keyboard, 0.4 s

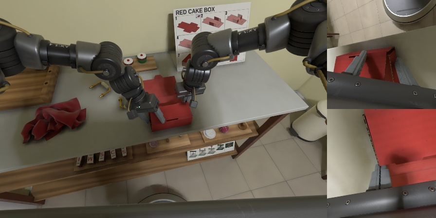R 98 538 444, -6 97 23, -97 -1 -23, 1. L -37 525 325, 41 90 -15, -88 43 21, 65. Base. Camera 588, 0 81 59, 100 0 0

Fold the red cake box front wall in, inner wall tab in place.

R> x1 L> a1 f8 w4 x1
